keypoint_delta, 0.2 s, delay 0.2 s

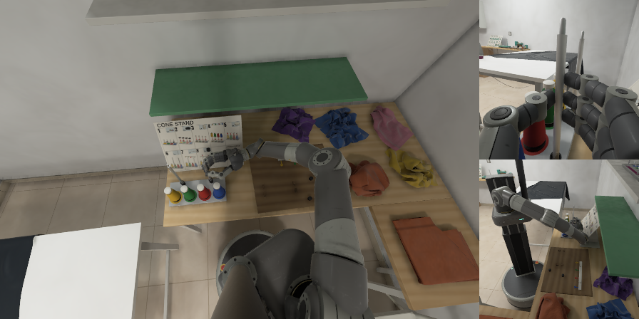R -147 806 336, -90 -1 -43, -43 0 90, 7, tips 0 -16 176, 30 14 178, 0 14 178, -30 14 178. Base. Head 59 64. Camera 976, 0 90 44, 100 0 0

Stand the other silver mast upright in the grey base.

R500501500505500490495500509t500492500i500507500m500508500r500507500 E499500
